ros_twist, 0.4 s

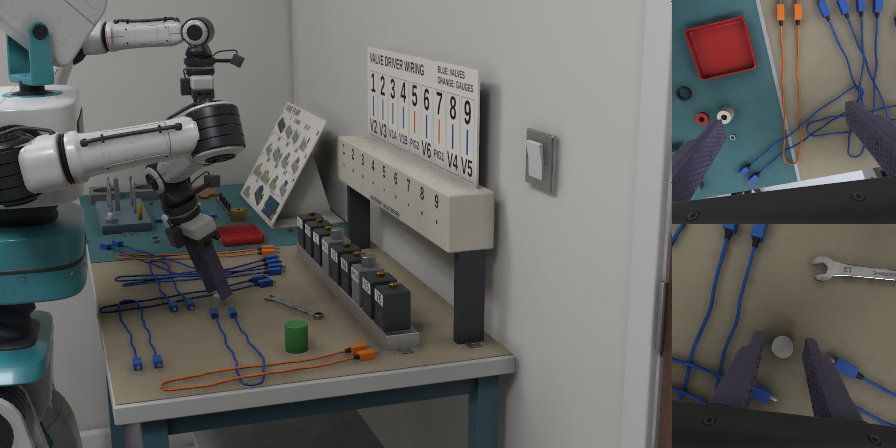R 377 65 35, 34 15 -93, 41 -91 0, 42. L 392 437 247, 0 0 -100, 0 -100 0, 128. Base. Camera 220 -1800 626, 20 95 -24, 98 -21 -2

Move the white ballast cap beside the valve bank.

right_twist: {linear: {x: 0.000, y: 0.000, z: -0.033}, angular: {x: 0.00, y: 0.00, z: -0.02}}
right_gripper: {position: 0.042}
left_twist: {linear: {x: 0.000, y: 0.000, z: 0.000}, angular: {x: 0.00, y: 0.00, z: 0.00}}
left_gripper: {position: 0.128}
cmd_vel: {linear: {x: 0.000, y: 0.000}, angular: {z: 0.000}}
